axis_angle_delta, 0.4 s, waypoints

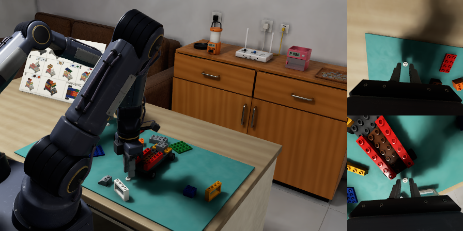R 378 -146 40, 0 0 -100, -45 -89 0, 23. L 626 167 47, 0 0 -100, 6 -100 0, 22. Base. Camera -393 -779 719, 77 47 -43, 54 -84 5

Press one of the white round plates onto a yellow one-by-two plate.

right position: 0.0 0.0 -1.4; rotation: 0.24 0.16 0.96 0.8; gripper: 0.0
left position: 0.0 0.1 -0.1; rotation: 0.09 0.00 -1.00 0.4
base: 0.0 0.0 0.0
